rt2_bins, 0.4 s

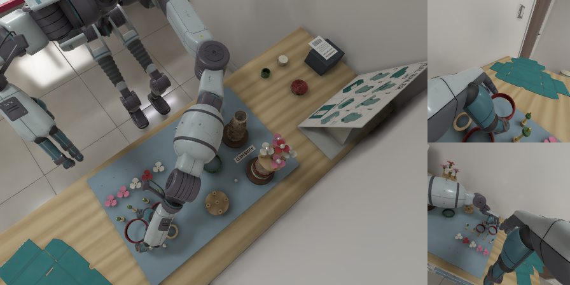R 600 -357 355, 0 0 -100, 100 0 0, 119, tips 21 -14 152, 30 130 154, 6 130 155. L 870 -372 82, -37 -50 -79, -81 59 0, 48, tips 21 -11 154, 21 -105 155, 9 -54 83. Base. Camera 1005 -210 949, -25 24 -94, 62 79 4

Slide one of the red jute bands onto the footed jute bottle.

0 128 128 128 128 128 128 0 128 128 128 128 128 128 128 128 128 129 181 183 130 128 165 185 128 128 128 128 128 128 128 126 125 128 128 128
